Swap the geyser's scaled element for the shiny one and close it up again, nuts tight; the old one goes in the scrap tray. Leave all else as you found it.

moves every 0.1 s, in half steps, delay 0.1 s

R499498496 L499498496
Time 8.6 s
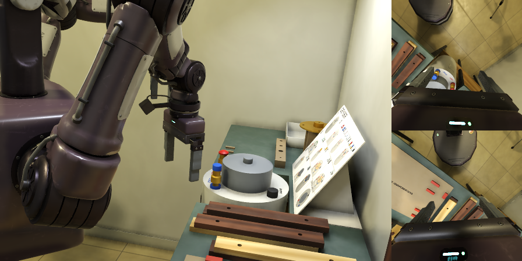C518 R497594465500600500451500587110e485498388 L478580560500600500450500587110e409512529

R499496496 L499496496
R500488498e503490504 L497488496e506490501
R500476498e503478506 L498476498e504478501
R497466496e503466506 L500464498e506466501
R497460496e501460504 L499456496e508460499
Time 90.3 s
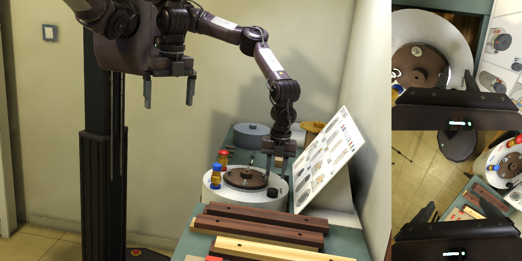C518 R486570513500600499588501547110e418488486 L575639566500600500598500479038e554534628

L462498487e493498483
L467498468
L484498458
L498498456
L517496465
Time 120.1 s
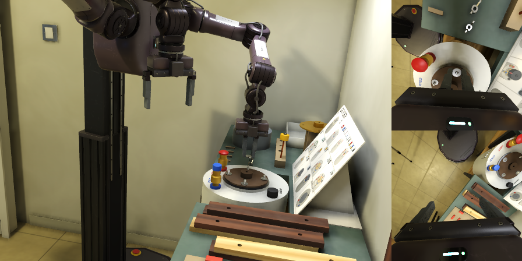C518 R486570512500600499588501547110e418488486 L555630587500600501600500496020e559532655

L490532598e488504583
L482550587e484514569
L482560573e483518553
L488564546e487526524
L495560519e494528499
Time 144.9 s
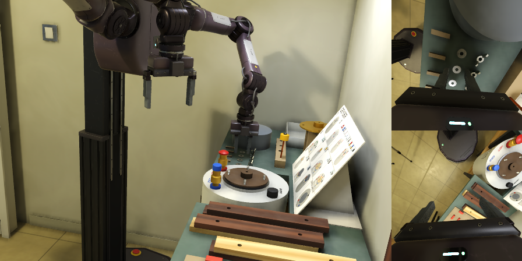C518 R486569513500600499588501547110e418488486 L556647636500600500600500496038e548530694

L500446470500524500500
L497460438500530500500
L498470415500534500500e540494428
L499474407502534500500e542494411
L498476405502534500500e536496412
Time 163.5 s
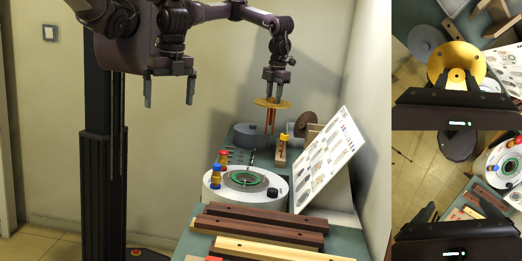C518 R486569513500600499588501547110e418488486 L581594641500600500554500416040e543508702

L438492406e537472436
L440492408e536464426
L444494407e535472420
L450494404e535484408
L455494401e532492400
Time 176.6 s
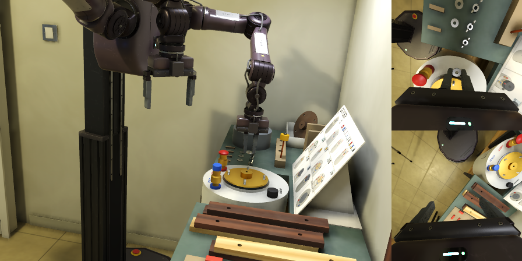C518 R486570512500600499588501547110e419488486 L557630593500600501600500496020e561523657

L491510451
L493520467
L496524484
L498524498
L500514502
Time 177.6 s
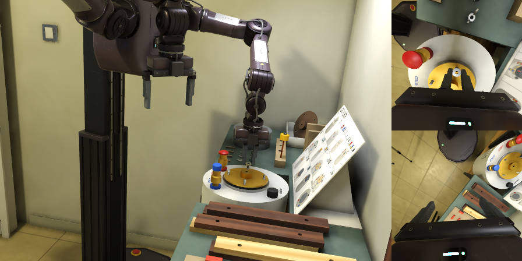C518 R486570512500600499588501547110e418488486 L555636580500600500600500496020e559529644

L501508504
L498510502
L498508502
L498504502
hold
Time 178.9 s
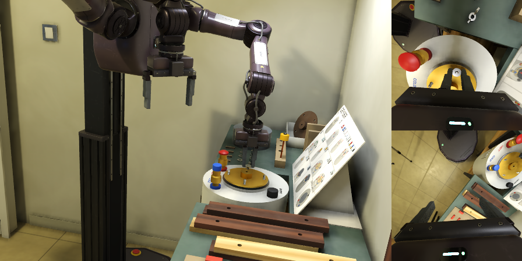C518 R486570512500600499588501547110e418488486 L555638580500600500600500496020e559530644

L498514502
L498514502e499500490
L500510502500500500518e499498490
Le498506498
L499500504
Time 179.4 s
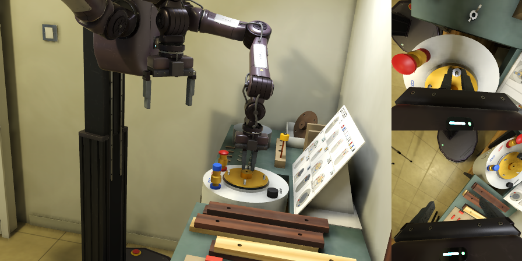C518 R486569512500600499588501547110e418488486 L555641580500600500600500496020e559531642

hold
hold
hold
L500496502
L500488502
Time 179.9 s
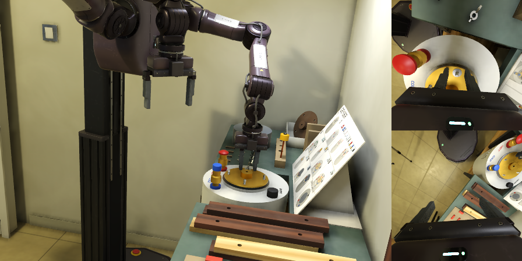C518 R486570512500600499588501547110e418488486 L555641581500600501600500496038e559531643

L498480502
L498474502
L499468504498498500500
L498462516500492500500
L501460532500484500500e507474533
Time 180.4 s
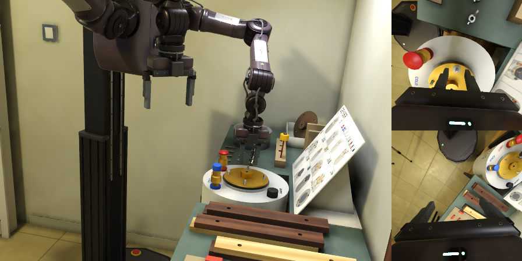C518 R486570512500600499588501547110e418488486 L555634581500600500600500498038e559529645

L501474563500478500500
L503492589500476500500
L500502599500474500500
L498506597500474500500
L496510596500476500500e484498585
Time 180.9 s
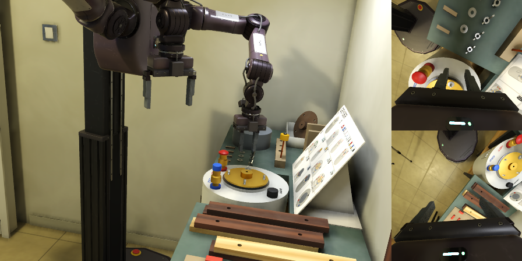C518 R486569513500600499588501547110e418488486 L555630601500600500598500519038e560525663

L496514596500476500500e480494582
L495522590500474500500
L493528580500474500500
L495538551500480500500
L499542518500486500500
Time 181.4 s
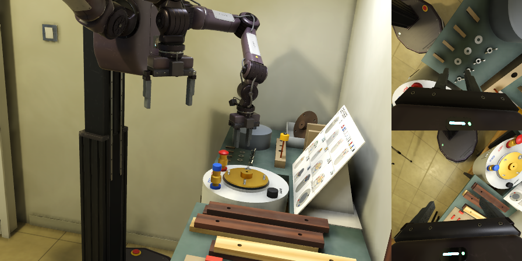C518 R486569513500600499588501547110e418488486 L554637625500600500591500542038e553525686

L500528502
L500508498500498500500
hold
hold
hold
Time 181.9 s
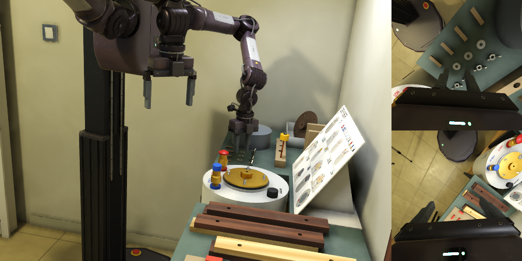C518 R486570512500600499588501547110e419488486 L554642625500600500589500546038e553528686

hold
hold
L500498498
hold
hold
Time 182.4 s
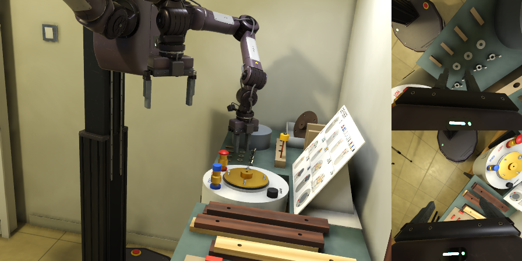C518 R486569513500600499588501547110e419488486 L554641625500600500589500546038e553528686

hold
L498520502
L496538503
L496540503
L498532500
L498522500
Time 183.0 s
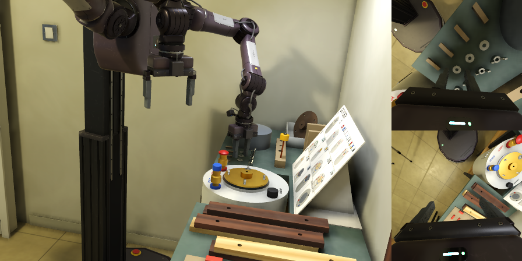C518 R486569513500600499588501547110e419488486 L554648626500600500589500546038e553531684

L498512502
L500504502
hold
L498502500500500500462
hold
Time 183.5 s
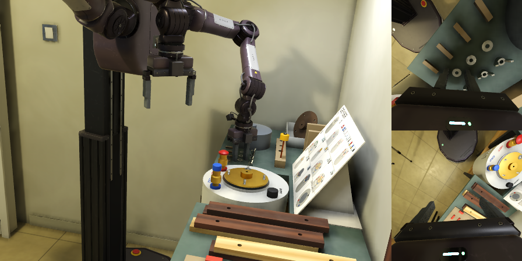C518 R486569513500600499588501547110e419488486 L554651625500600500589500546038e553533683

hold
hold
hold
hold
hold
hold
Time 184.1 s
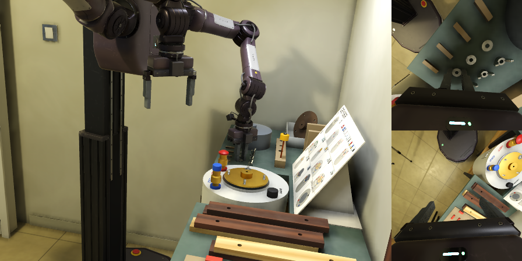C518 R486569513500600499588501547110e419488486 L554651625500600500589500546021e553533683

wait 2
L498474502e503482504
L500446498
L505426481
L510422460
L519442435
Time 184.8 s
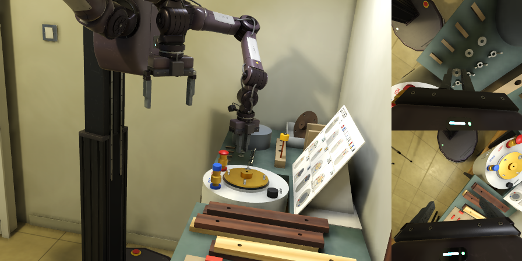C518 R486569513500600499588501547110e419488486 L555639622500600500589500546021e553528685

L526466413e528490417
L528478401
L526482399
L520488400
L514492401
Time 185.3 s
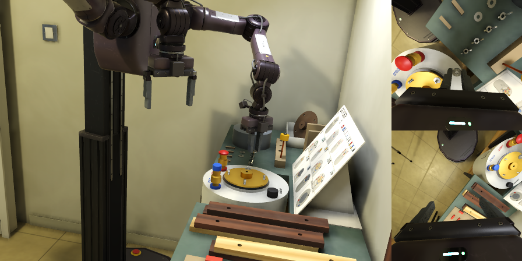C518 R486570512500600499588501547110e419488486 L562631597500600500589500546021e560526665

L510494402
L508496404e491506398
L507500412e485504409
L507500422
L504508441
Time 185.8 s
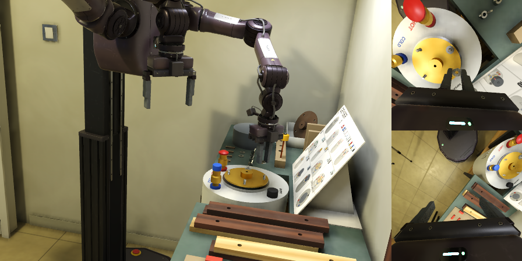C518 R486569512500600499588501547110e418488486 L566630570500600500589500546021e559528639

L502518461
L501524482
L499524496
L499514504
hold
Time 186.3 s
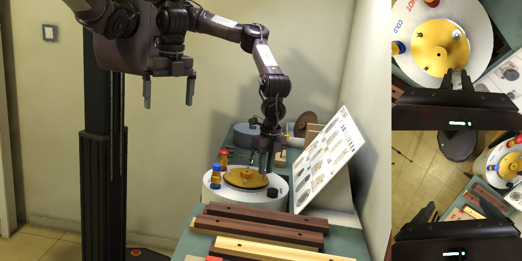C518 R486570512500600499588501547110e418488486 L566636562500600500589500546021e555532628

hold
L498500502
hold
L498502502
L498506502
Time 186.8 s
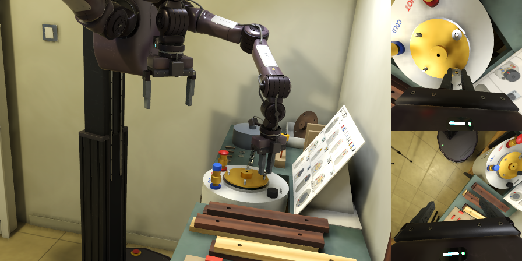C518 R486570512500600499588501547110e418488486 L566636562500600500589500546021e554532628

L498508502
L499508504
L501506504
hold
L498498502
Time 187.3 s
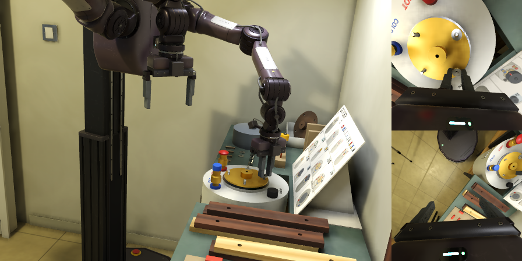C518 R486570512500600499588501547110e418488486 L566638562500600500589500546021e554534627

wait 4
L499498504
hold
hold
hold
L500506502
L498512502
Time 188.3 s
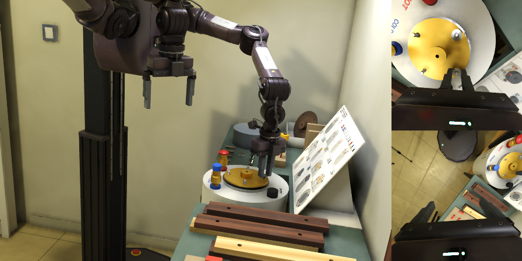C518 R486570512500600499588501547110e418488486 L566638563500600500589500546021e554534627

L499512504
L499510504500500500517
hold
hold
hold
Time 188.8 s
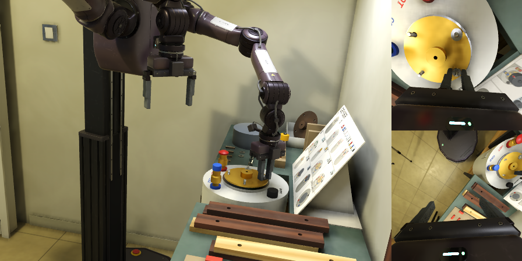C518 R486570512500600499588501547110e418488486 L566641563500600500589500546023e553535626

hold
hold
hold
L500488502
L500478502
L498472502
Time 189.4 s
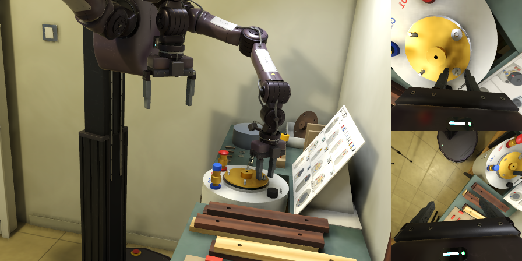C518 R486570512500600499588501547110e418488486 L566639562500600500589500546038e553535627

L497468507
L497460521e513474520
L494460539e518470542
L490474570e522482568
L484492595e521492588
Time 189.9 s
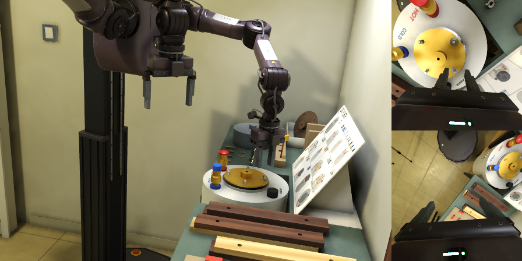C518 R486570512500600499588501547110e418488486 L565630568500600500589500546038e557529633

L481500606e516490595
L483500606e509488590
L485500603
L487502603
L491504604
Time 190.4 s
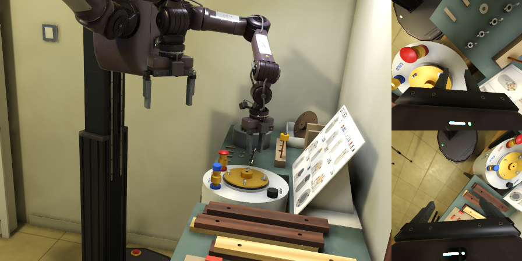C518 R486569513500600499588501547110e418488486 L561630597500600500589500546038e560526659

L493506604
L495508606
L495508604e468490587
L497508604e462490584
L497508604e455490581
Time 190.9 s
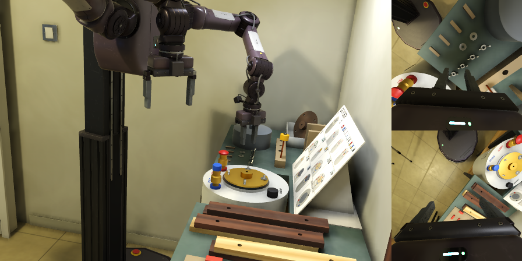C518 R486569513500600499588501547110e418488486 L559632626500600500589500546038e553524686

L497512602
L497518591
L496534559
L497544523
L499532504
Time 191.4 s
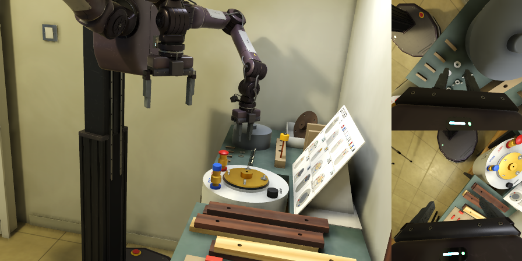C518 R486569513500600499588501547110e419488486 L558639648500600500589500546038e541523704

hold
hold
hold
hold
hold
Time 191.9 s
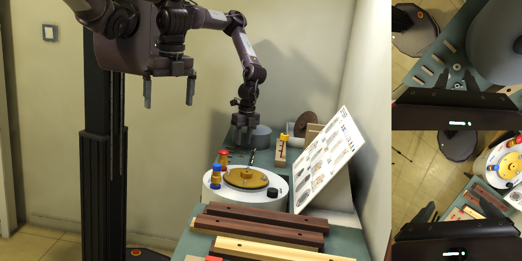C518 R486569513500600499588501547110e419488486 L558642648500600500589500546038e542525703

L500500498
L499500496
hold
hold
hold
L498516502
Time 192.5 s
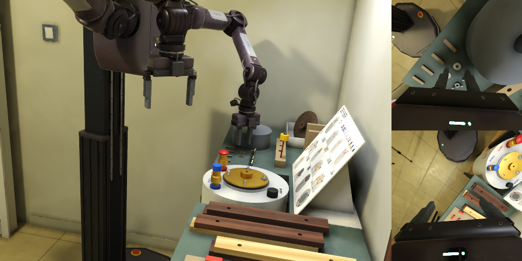C518 R486569513500600499588501547110e419488486 L558642647500600500589500546038e542525703

L498536502
L498538502
L498530500
L500520500
L498512502
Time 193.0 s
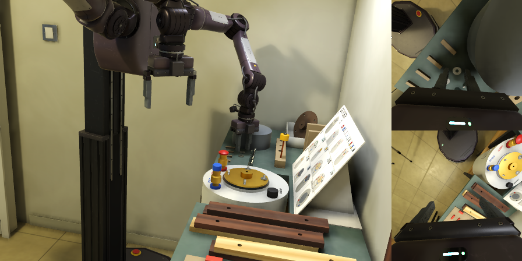C518 R486569513500600499588501547110e419488486 L558649647500600500589500546038e544528700

L498506500
hold
hold
L498500500500500500462e498504502
Le496508503
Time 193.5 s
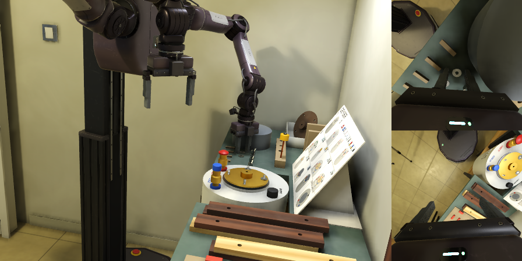C518 R486569513500600499588501547110e419488486 L558651648500600500589500546038e545529699

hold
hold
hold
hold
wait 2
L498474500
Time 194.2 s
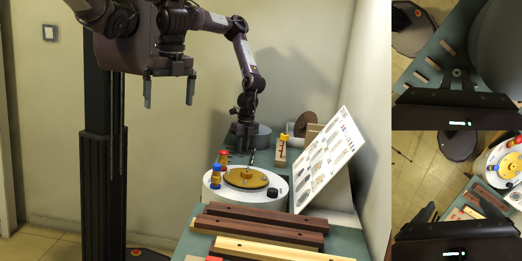C518 R486569513500600499588501547110e419488486 L559651647500600500589500546022e544529700

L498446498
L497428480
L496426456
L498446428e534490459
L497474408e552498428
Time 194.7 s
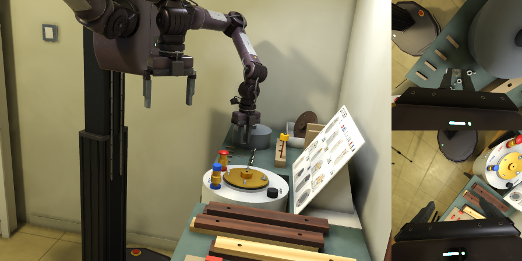C518 R486569513500600499588501547110e419488486 L558637643500600500589500546023e543525702

L497486397
L497486395
L493486398
L492486400
L490488400
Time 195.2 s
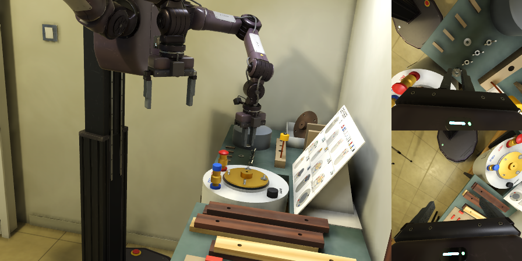C518 R486570512500600499588501547110e419488486 L558632615500600500589500546022e556527680

L488490401e518506402
L481494400e511504397
L476496402
L459498413
L445500425
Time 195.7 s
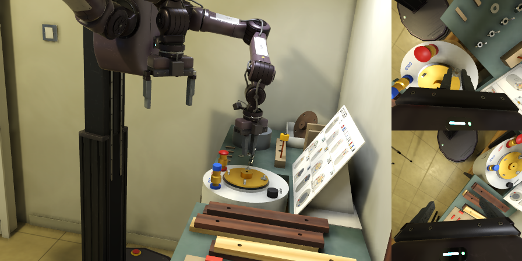C518 R486570512500600499588501547110e418488486 L554630587500600501589500546022e560530653

L439498440
L437500455
L449510469e487510455
L465518479
L482522490
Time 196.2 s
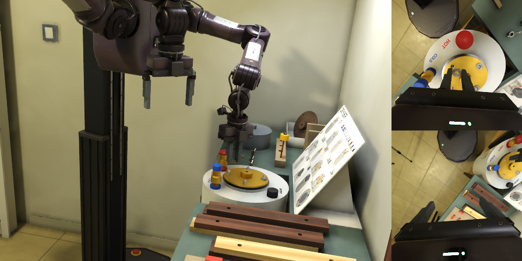C518 R486570512500600499588501547110e418488486 L539631570500600500589500546022e557534636

L494524501
L501516504
hold
hold
L498498502
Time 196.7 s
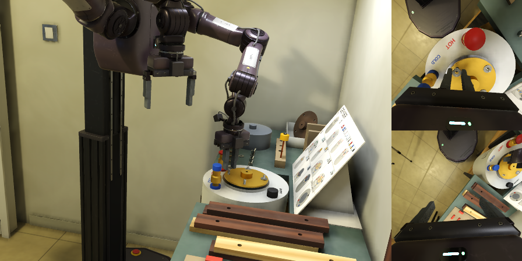C518 R486570512500600499588501547110e419488486 L537636569500600500589500546022e555536634

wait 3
L501498504
hold
L499498504
hold
hold
L500504502
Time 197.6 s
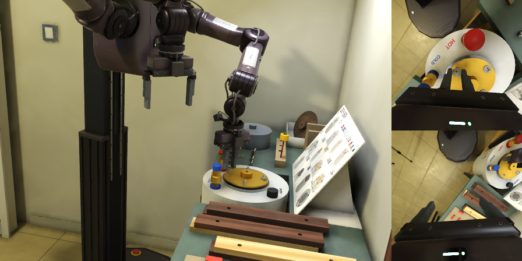C518 R486570512500600499588501547110e418488486 L537636569500600500589500546022e556536634

L500508502
L498510502
L498508502
L498504502
hold
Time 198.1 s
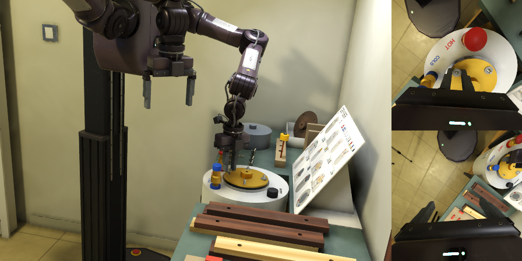C518 R486570512500600499588501547110e418488486 L537638569500600500589500546022e555538633

hold
L498506502
L498514502
L499514504
L501508504500500500516
